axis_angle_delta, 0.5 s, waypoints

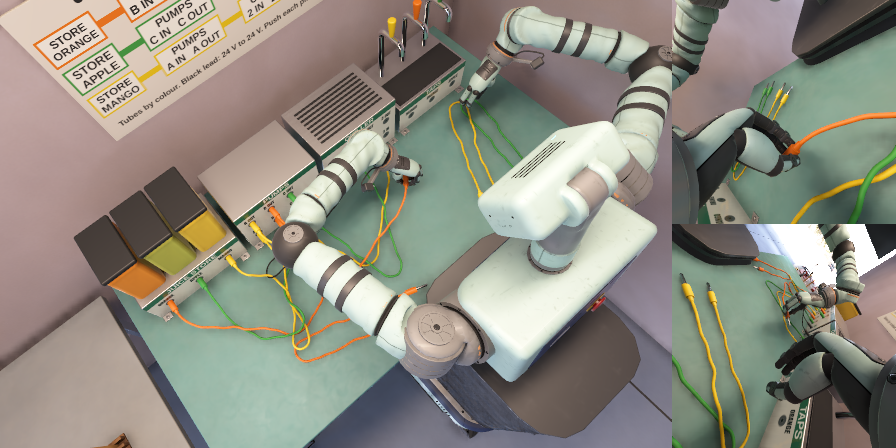R 451 -300 148, 11 1 -99, 1 100 2, 20, tips 12 23 104, 18 55 105, 4 55 105. L 420 -43 80, 7 -7 -99, 65 76 -1, 9, tips 13 -27 104, 19 -49 105, 3 -49 106. Base. Camera 49 362 1104, 36 -17 -92, -64 -76 -10

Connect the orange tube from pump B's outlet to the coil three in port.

right position: 0.0 0.0 0.0; gripper: 2.0; thumb: 0.0 0.0 0.0; index: 0.0 0.0 0.0; middle: 0.0 0.1 0.0
left position: 4.7 -4.0 0.1; rotation: -0.04 -0.06 1.00 20.6; gripper: 0.0; thumb: 0.1 -1.9 -0.7; index: -0.2 1.2 -0.5; middle: 0.0 0.8 -0.3
base: 0.0 0.0 0.0
